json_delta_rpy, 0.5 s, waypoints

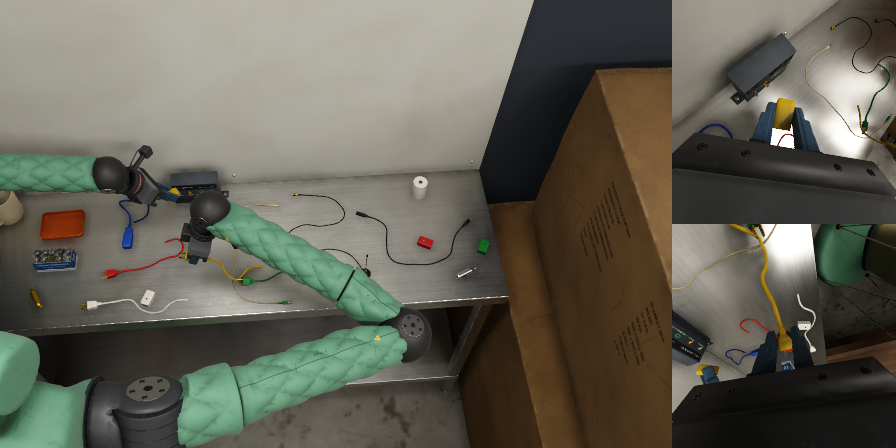R 541 -258 170, 1 32 -95, -100 7 2, 20. L 744 -176 140, 28 -53 -80, -79 -60 12, 24. Camera -291 -546 1624, 53 -4 -85, -4 -100 2

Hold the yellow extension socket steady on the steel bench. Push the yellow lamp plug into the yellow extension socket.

{"right": {"position": {"x": 6.4, "y": 2.8, "z": 87.9}, "rotation": {"roll": 22.4, "pitch": 18.5, "yaw": -27.4}, "grip": 0.00}, "left": {"position": {"x": -2.0, "y": -14.5, "z": 70.5}, "rotation": {"roll": -15.2, "pitch": 12.7, "yaw": 17.1}, "grip": 0.00}}
